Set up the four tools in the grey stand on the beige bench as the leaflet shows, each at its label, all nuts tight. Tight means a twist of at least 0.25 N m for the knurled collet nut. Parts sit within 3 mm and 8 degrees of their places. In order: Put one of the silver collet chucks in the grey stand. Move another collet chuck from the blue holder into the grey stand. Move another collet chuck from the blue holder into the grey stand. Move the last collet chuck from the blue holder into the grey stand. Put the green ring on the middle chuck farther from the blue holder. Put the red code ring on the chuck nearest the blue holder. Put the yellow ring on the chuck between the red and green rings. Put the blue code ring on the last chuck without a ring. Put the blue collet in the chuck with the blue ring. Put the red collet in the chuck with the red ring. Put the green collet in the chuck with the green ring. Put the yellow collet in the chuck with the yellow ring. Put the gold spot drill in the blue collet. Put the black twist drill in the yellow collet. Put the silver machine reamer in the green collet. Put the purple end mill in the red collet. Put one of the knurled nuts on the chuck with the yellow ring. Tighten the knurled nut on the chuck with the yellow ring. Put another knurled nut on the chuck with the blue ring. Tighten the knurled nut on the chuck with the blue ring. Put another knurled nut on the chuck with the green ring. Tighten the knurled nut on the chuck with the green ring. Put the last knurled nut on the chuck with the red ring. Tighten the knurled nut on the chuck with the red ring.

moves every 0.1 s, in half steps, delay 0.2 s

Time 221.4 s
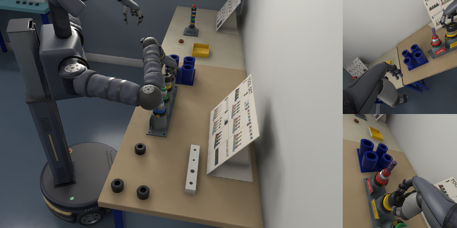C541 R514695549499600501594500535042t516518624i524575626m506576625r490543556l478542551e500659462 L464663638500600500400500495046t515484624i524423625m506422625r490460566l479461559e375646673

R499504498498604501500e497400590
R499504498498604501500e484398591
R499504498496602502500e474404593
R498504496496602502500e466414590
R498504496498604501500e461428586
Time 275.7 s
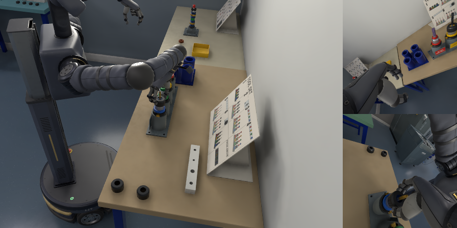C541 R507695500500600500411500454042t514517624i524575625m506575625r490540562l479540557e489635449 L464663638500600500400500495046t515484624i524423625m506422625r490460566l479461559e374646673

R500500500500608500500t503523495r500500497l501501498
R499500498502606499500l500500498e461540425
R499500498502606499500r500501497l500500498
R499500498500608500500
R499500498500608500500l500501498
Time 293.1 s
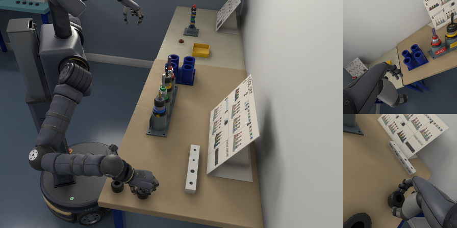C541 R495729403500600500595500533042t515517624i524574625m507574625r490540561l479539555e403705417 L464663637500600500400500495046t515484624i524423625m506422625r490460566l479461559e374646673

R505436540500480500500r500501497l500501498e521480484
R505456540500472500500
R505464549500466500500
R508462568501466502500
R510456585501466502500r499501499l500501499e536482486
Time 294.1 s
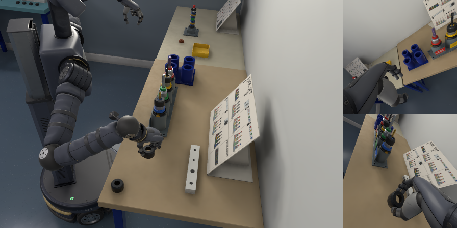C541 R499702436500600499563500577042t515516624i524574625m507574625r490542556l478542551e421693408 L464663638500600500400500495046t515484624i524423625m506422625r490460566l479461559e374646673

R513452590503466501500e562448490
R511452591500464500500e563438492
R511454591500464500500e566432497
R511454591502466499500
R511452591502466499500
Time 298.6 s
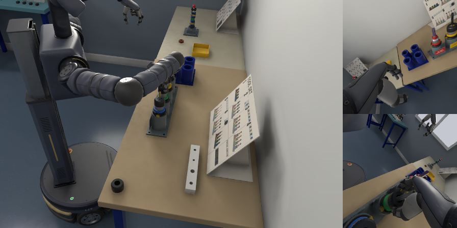C541 R511694525500600499490501599042t515517624i524574625m507574625r490543556l478542551e478639431 L464663638500600500400500495046t515484624i524423625m506422625r490460566l479461559e374646673

R498502501500574500500
R498502501500568500500e486470503
R498502501500568500500e499486507
R498502501500572500500e514500513
R498502501500576500500t505525495i498488498e527508522
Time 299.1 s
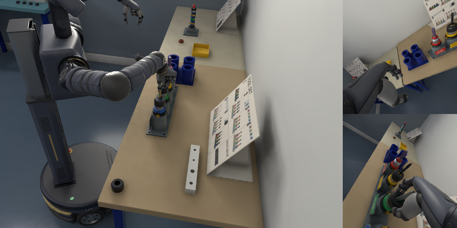C541 R511695525500600500557500582042t514517624i524574625m507574625r490543556l478542551e472631430 L464663638500600500400500495046t515484624i524423625m506422625r490460566l479461559e375646673

R498502501498584501500e541506540
R498502501498596501500
R498502501498604501500
R499502503497608499500
R499502503497610499500e537454618
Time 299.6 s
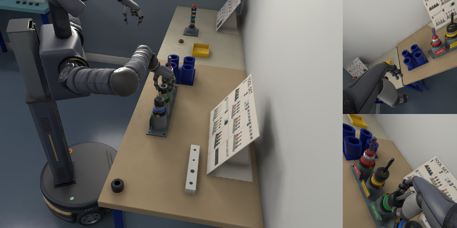C541 R511695524499600501599501516042t515517624i524575625m506574625r490543556l478542551e482627443 L464663637500600500400500495046t515484624i524423625m506422625r490460566l479461559e375646673

R499502503498608501500
R499502503498608501500e517468606
R499502503498610501500
R499502503498610501500e514496579
R499502503499608503500t505525495e511502564
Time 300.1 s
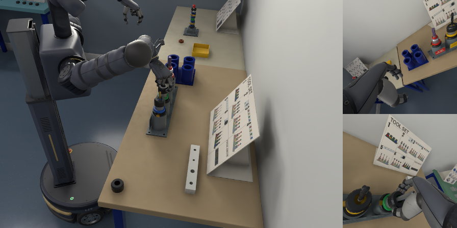C541 R511695524500600501557500418042t515517624i524575625m506574625r490543556l478542551e488618471 L464663637500600500400500495046t515484624i524423625m506422625r490460566l479461559e375646673

R499502503499598503500e501492554
R499502503498578501500e480468558
R502502504500552500500e468454555
R502502504500524500500
hold
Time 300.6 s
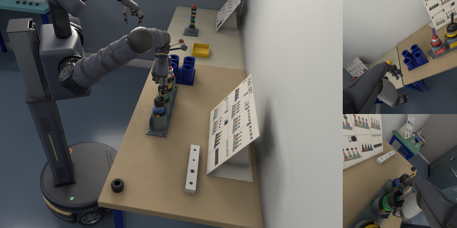C541 R510695524500600499485499401042t516517624i524575625m506574625r490543556l478542551e485612486 L464663637500600500400500495046t515484624i524423625m506422625r490460566l479461559e374646673

hold
R503502501503500501500
Re497498504
hold
hold
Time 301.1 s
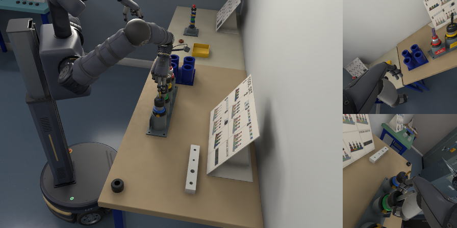C541 R510695524501600500479500402042t516517625i524575626m506575626r490543556l478542551e484611487 L464663638500600500400500495046t515484624i524423625m506422625r490460566l479461559e374646673

R502504504501496502500t501515498i499491499m500492498
R502504504501492502500t500502500i500499500m500499500
R501502502500486500500t500499500i500501500m500501500
R501502502500478500500t500498500i500502500m500502500
R501502502501462502500t500497500i500503500m500503500
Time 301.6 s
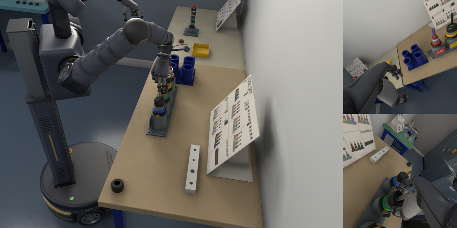C541 R510695524500600500482500402044t516516625i524576626m506575626r490543556l478542551e484611487 L464663637500600500400500495046t515484624i524423625m506422625r490460566l479461559e374646673

R501502502501442502500t500494500i500506500m500506500r500499501l500499501
R500500500500420500500t499495500m500507500r500497503
R497500499500404500500r500498506l501498505e494496449
R498498501500398500500t499500500i500501500m500501500r500499504l501499504e502512425
R500500500500398500500r500500503e510532407
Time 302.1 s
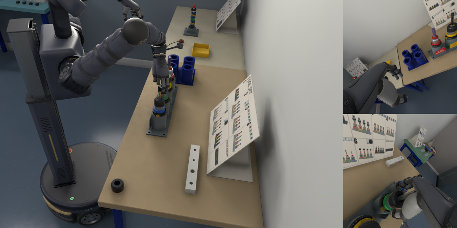C541 R511695525500600500536500407057t516511625i524583626m506583626r490540558l478541552e482609479 L464663638500600500400500495046t515484624i524423625m506422625r490460566l479461559e374646673

R501500497500398500500r500501504l500500502
R502500499502398499500
R498500501502398499500r500501503l500500502e488556387
R498500501500398500500r500500502
R501500497500400500500l500500502
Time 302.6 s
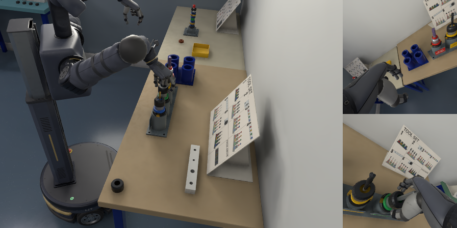C541 R511695525499600500597500477057t515511625i524583626m506583626r490541564l478540557e482620452 L464663638500600500400500495046t515484624i524423625m506422625r490460566l479461559e374646673

R501500497502402499500r500499501
R502500499503410501500
R502500499501418502500l501500501
R500502500501420502500
R501502502503422501500e500552478
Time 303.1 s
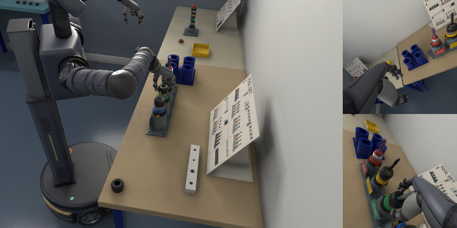C541 R510695525500600499578500563057t515511625i524583626m506583626r490540566l478539559e475636430 L464663637500600500400500495046t515484624i524423625m506422625r490460566l479461559e374646673

R503500501503422501500e512560489
R504500498500418500500e524562503
R502500499500412500500e534556518
R500502500500408500500
R500502500500402500500
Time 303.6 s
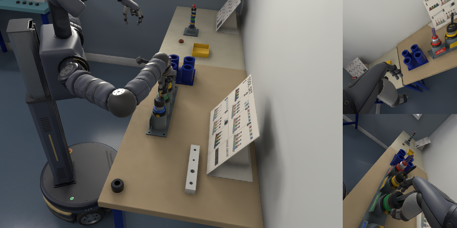C541 R511695525500600499513500599057t515511625i524583626m506583626r490540566l479539559e479651429 L464663637500600500400500495046t515484624i524423625m506422625r490460566l479461559e374646673

R500500500500398500500
R501500502500396500500
R501500502500396500500e552502583
R500500500498396501500e544490585
R500500500497396499500e538486586
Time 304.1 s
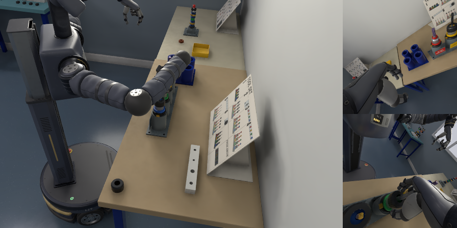C541 R511695525500600501427500569057t515511625i524583626m506583626r490540566l479539559e493654446 L464663637500600500400500495046t515484624i524423625m506422625r490460566l479461559e374646673

R500500500497396499500e530484584
R500500500499396498500e522474577
R500500500498396496500e510448571
R500500500496408497500e499432559
R500498500497428499500e493436547
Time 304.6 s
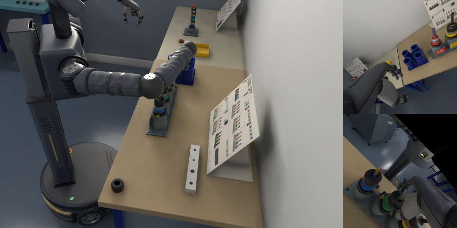C541 R510695525499600502403500477057t515511625i524583626m506583626r490540566l479539559e500648466 L464663638500600500400500495046t515484624i524423625m506422625r490460566l479461559e375646673

R502498499499452498500e492456529
R501500497499478498500
R501500497
hold
hold
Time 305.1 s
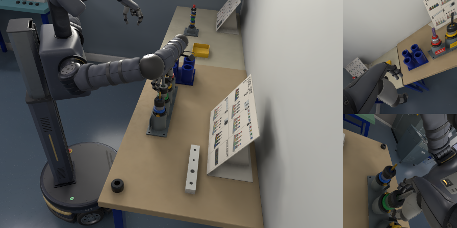C541 R510695525500600500424500435057t515511625i524583626m506583626r490540566l479539559e498638473 L464663638500600500400500495046t515484624i524423625m506422625r490460566l479461559e374646673

R500500500500504500500t500504500i500495500m500494500
R500500500500506500500
R500500500500508500500t500504500m500494500
R500500500500510500500t500504500i500495500m500494500
R500500500500512500500t500504500i500494500m500494500
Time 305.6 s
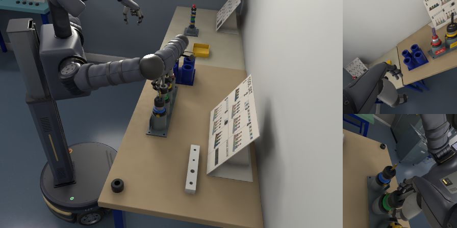C541 R511695525500600500422500437049t515514625i524579626m506578626r490540566l479539559e498639473 L464663638500600500400500495046t515484624i524423625m506422625r490460566l479461559e374646673

R500500500500518500500t499504499i500499499m500499499
R500500500500534500500t500504499i499497499m500496498e497498486
R500500500500554500500t501513498i499493499m500492497r500500498l500500498
R500500500500576500500t503521496i499488498m500488497r500500497e490500460
R502500499500594500500t503523495i499488498m499487496r500500497l501500497
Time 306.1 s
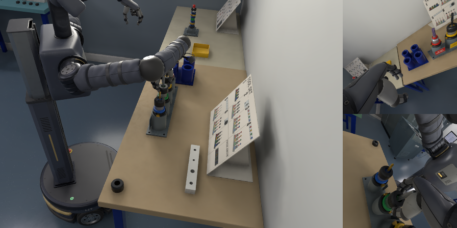C541 R510695525500600500407500462044t514517624i524576625m506576625r490540566l479539559e498639469 L464663638500600500400500495046t515484624i524423625m506422625r490460566l479461559e374646673

R502498499500602500500t503524495i499488498m499487497r500500497e478500428
R499498498502604499500t503523495r500500497l501501498
R499500498502604499500r500500497l500500498
R499500498500604500500i498488498r500500497l500500498
R499498498500604500500
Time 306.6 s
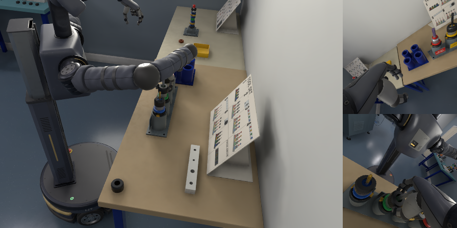C541 R511695525500600500410500544042t515517624i524575625m506574625r490540562l479540556e492640450 L464663638500600500400500495046t515484624i524423625m506422625r490460566l479461559e374646673

R499498498502602499500r500501497l500501498
R497500499502600499500e445492434
R497500499501598497500
R498498501499590498500r500501499l500501498
R498498501500580500500e464464483
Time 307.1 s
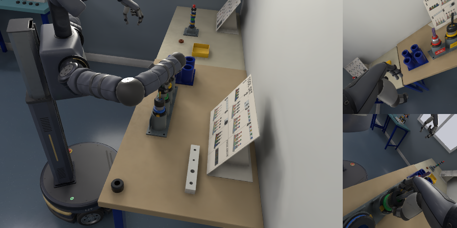C541 R511695525500600500485500599042t515517624i523575625m506574625r490541558l479541553e478639432 L464663637500600500400500495046t515484624i524423625m506422625r490460566l479461559e374646673

R496498502502574499500
R496498502499570498500t504524495m500489497r499501499e481462503
R496498502499568498500e497482506
R496500502499570498500e512500510
R496500502497576499500e528510519
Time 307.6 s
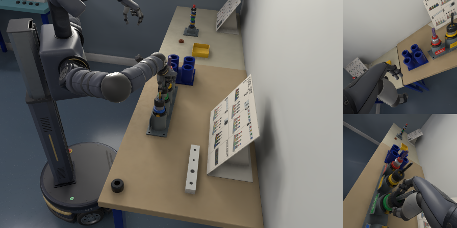C541 R511695524499600500555500583042t514517624i523575625m506574626r490542557l478542551e472631430 L464663637500600500400500495046t515484624i524423625m506422625r490460566l479461559e375646673

R496498502497584499500e540506538
R497498504499592498500
R497498504499598498500
R497498504497602499500e539444606
R498498505497602499500
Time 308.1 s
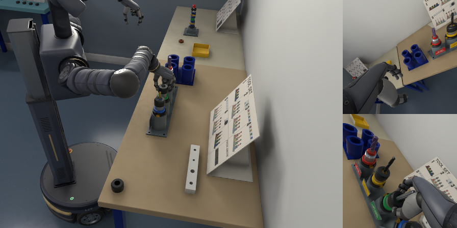C541 R511695524499600501598500520042t514517624i523575625m506574626r490542556l478542551e481628442 L464663637500600500400500495046t515484624i524423625m506422625r490460566l479461559e375646673

R500498504497602499500e528462610
R500498504498604501500e519468605
R500498504498604501500e512474597
R500498504497604499500
R502498504497604499500
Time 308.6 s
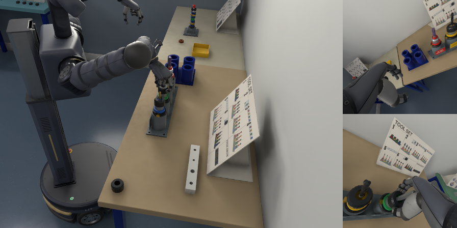C541 R510695524500600501571501430042t514517624i523575625m506574626r490542556l478542551e488618469 L464663637500600500400500495046t515484624i524423625m506422625r490460566l479461559e375646673

R501498502498602501500e504496556
R501498502498586501500e490478550
R501498502500564500500e469454557
R501498502500538500500e468456546
R503496501500516500500
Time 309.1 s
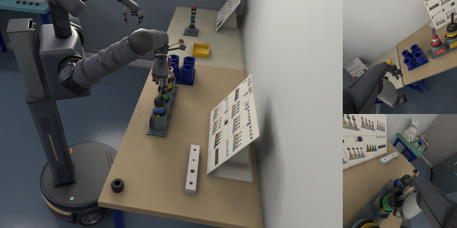C541 R510695525500600500491500400042t515517624i523575625m506574626r490542556l478542551e487614485 L464663638500600500400500495046t515484624i524423625m506422625r490460566l479461559e374646673

hold
R503498501
Rt504521496i499489498r500501499
R503498501500496500500t502510499i500495500m500495499
R503498501500492500500t500499500i500501500m500501500r500499500
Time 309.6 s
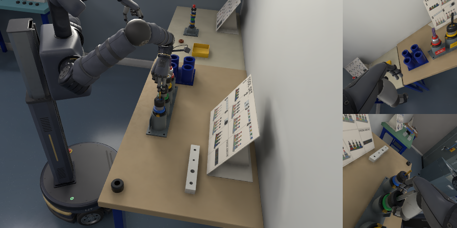C541 R510695525500600500478500402042t515518624i523576626m506574626r490542556l478542551e485612487 L464663637500600500400500495046t515484624i524423625m506422625r490460566l479461559e374646673

R503498501500488500500t500498500i500502500m500502500r500499500
R503498501500482500500t500497500i500502500m500503500
R500498500500466500500t500496500i500503500m500503500
R500500500500448500500t500494500i500506500m500507500r500500503l500499501
R499500498500426500500t500496499i500504499m501506499r500499503l501498506e484482477
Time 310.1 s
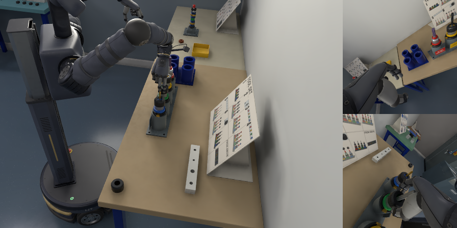C541 R511695525500600500490500401048t516515625i524579626m506578626r490542556l478542551e484611486 L464663638500600500400500495046t515484624i524423625m506422625r490460566l479461559e374646673

R499500498500408500500t500498500m501503499r500499507l500499504
R497498499500400500500l500499503e500508430
R500500500500398500500r500500503l500500502e516536404
R502502499502398499500r500500502
R502500499502398499500r500500502
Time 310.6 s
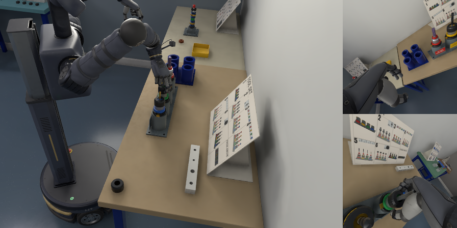C541 R510695525499600500571500430058t515510625i524583625m507583625r490540563l478540556e483612471 L464663638500600500400500495046t515484624i524423625m506422625r490460566l479461559e374646673

R498498501502398499500r500500502l500500502e489548388
R498498501502398499500r500500502
R501500497500398500500
R501502497500400500500l501500501
R499502498502408499500
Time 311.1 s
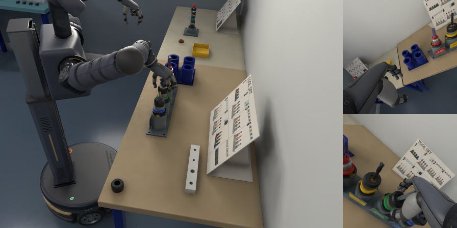C541 R510695525499600500600501510058t515510625i524583625m507583625r490540566l478540558e479625442 L464663638500600500400500495046t515484624i524423625m506422625r490460566l479461559e374646673

R500500500503416501500
R503498501501420502500l500499501
R503500501501422502500e498550474
R502500499503422501500e511564486
R502502499501418502500e521566498
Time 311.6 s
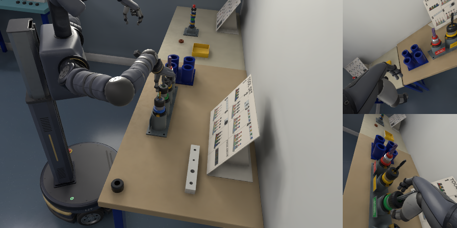C541 R510695525500600499559501580058t515510625i524583625m507583625r490540566l479539559e475640428 L464663638500600500400500495046t515484624i524423625m506422625r490460566l479461559e374646673

R502502499500414500500e532562515
R500500500500410500500
R500500500500404500500
R501500502500398500500
R501500502501396502500
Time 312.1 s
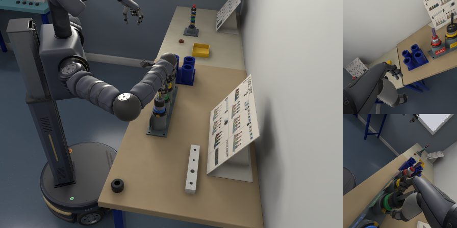C541 R511695524500600499483501599058t515510625i524583625m507583625r490540566l478539560e483653433 L464663637500600500400500495046t515484624i524423625m506422625r490460566l479461559e374646673

R500500500500396500500e549498576
R500502500500396500500
R500500500497396499500e542488589
R500500500497396499500e533484584
R500500500499398498500e525480579
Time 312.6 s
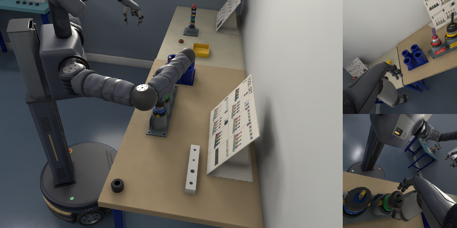C541 R510695525500600501409499541058t515510625i524583625m507583625r490540566l478539560e496654453 L464663638500600500400500495046t515484624i524423625m506422625r490460566l479461559e374646673

R501500502499398498500e514454574
R502500499496402497500e502432564
R502498499496420497500e495434550
R500498500499444498500e492450533
R501498497499472498500
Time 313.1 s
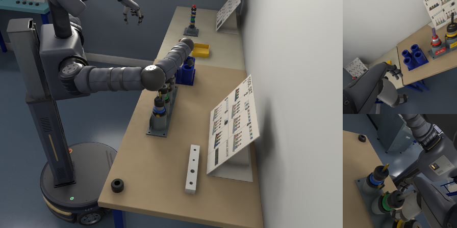C541 R511695525499600501413500451058t515510625i524583625m507583625r490540566l478539560e499642471 L464663638500600500400500495046t515484624i524423625m506422625r490460566l479461559e374646673

R501500497
hold
R500500500500500500500
hold
Rt500505500i500494501m500495500
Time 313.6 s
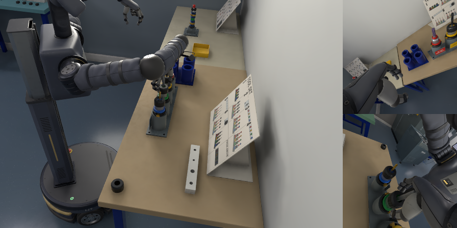C541 R511695525500600500424500435058t515510625i524583625m507583625r490540566l478539560e499639473 L464663638500600500400500495046t515484624i524423625m506422625r490460566l479461559e374646673

R500500500500504500500
R500500500500506500500i500495500m500495500
R500500500500508500500t500504500i500494500m500495500
R500500500500510500500t499504500i500499500m500495500
R500500500500512500500t499504500m500495500
R500500500500518500500t500505499i499496499m500498499e497496495
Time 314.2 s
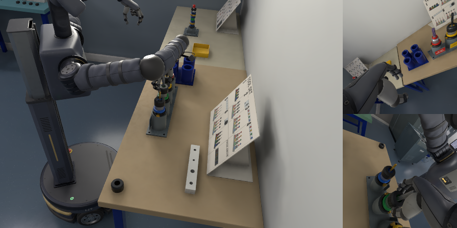C541 R510695525500600500420500440046t515516625i524577626m507576625r490540566l478539560e499639472 L464663638500600500400500495046t515484624i524423625m506422625r490460566l479461559e374646673

R500500500500536500500t502513498i499491499m499494498r500500497l501501498
R500500500500556500500t503522496i499488498m499490497
R500500500500578500500t503523495i499488498m499489497r500500497l501501497e491502457
R501500497500596500500t503524495i499486497m500488497r500500497l501500497
R499500498500602500500r500500497e476496427
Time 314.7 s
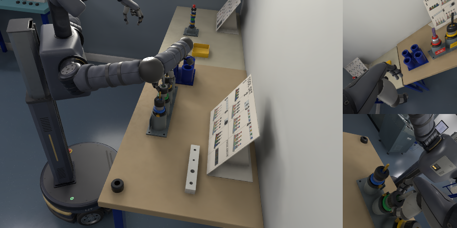C541 R511695525500600500402500479042t515518624i524576626m506575625r490540564l479540558e497639467 L464663638500600500400500495046t515484624i524423625m506422625r490460566l479461559e374646673

R499500498502604499500r500500497l500500498
R499500498502604499500r500500497l500500498e464514408
R499500498500604500500
R499500498500602500500r500501497l500501498
R499500498502602499500e448498426
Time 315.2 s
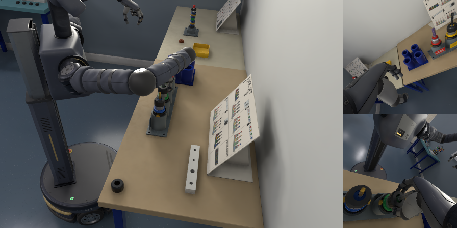C541 R511695525500600499435501576042t514517624i524575625m506574625r490540559l479540554e489641445 L464663638500600500400500495046t515484624i524423625m506422625r490460566l479461559e374646673

R497500499502602499500
R497500499502598499500t505524495r500501499l500501498e447478451
R497500499502588499500
R496500500499578498500
R496500500499572498500t505524494r499501499
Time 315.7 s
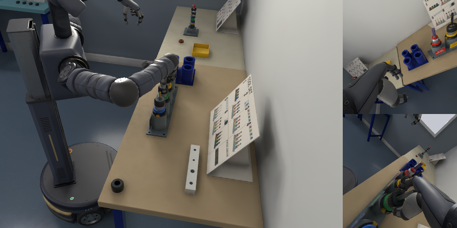C541 R511695525500600500512500599042t514517625i524575625m506574625r490542557l478541551e476637430 L464663637500600500400500495046t515484624i524423625m506422625r490460566l479461559e375646673

R496500500500570500500e482462505
R496500502500568500500e497482508
R496500502497570499500e514504511
R496500502497578499500e530514518
R496500502499584498500e540506538
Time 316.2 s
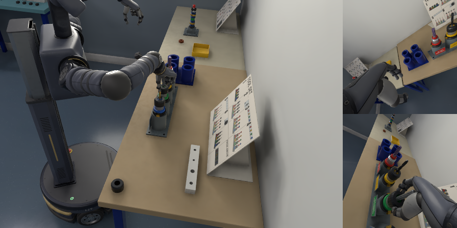C541 R511695524499600500571501570042t515517624i524575625m506574625r490542556l478542551e473632431 L464663637500600500400500495046t515484624i524423625m506422625r490460566l479461559e375646673

R496500502499592498500
R497500504497600499500
R497500504497602499500e538444609
R497500504497602499500
R499498503497604499500e528464610
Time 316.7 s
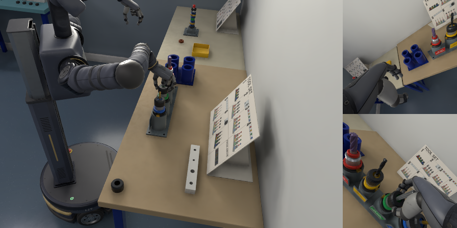C541 R511695524499600501599501489042t515517624i524575625m506574625r490542556l478542551e484625448 L464663637500600500400500495046t515484624i524423625m506422625r490460566l479461559e374646673

R500500504498604501500e519470605
R500500504498602501500e513476595
R500498504498602501500
R502500504498604501500
R502500504498602501500e506500555
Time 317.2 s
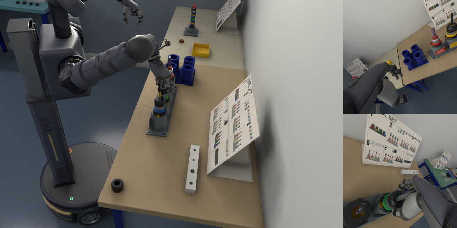C541 R510695524500600501547501412042t515518624i524575625m506574625r490542556l478542551e489619473 L464663637500600500400500495046t515484624i524423625m506422625r490460566l479461559e374646673

R501500502498584501500e487476554
R501500502498562501500e466450560
R503498501500536500500e466456547
R503498501500514500500
R503498501500502500500
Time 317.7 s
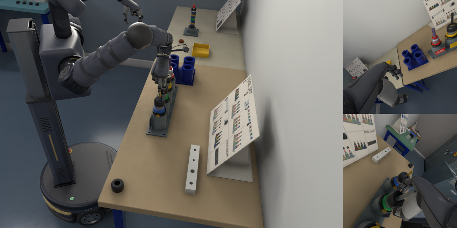C541 R510696525500600500480500402042t515518624i524575625m506574625r490542556l478542551e485612487 L464663638500600500400500495046t515484624i524423625m506422625r490460566l479461559e374646673

hold
Rt504520496i498488498m500490497r500501500
R503498501500496500500t502509499i499495499m500496499
R503500501500492500500t500499500i500501500m500501500r500499500
R503500501500486500500t500498500i501502500m500502500r500499500
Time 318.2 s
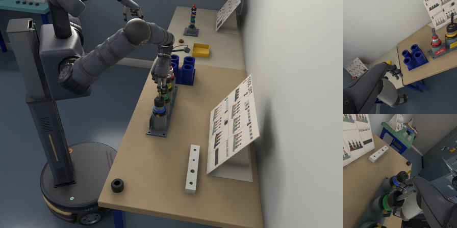C541 R510695525500600500479500402043t516517624i524576625m506575625r490543556l478542551e485612487 L464663638500600500400500495046t515484624i524423625m506422625r490460566l479461559e375646673

R503498501500480500500t500497500i501502500m500503500
R502498499500466500500t500496500i500503500m500503500
R500500500500446500500t500494500i500506500m500506500r500500503l500499503
R500500500500422500500t500496500i499504500r500499504e485482476
R499500498500404500500m500503500r500497504l501498506e489488454
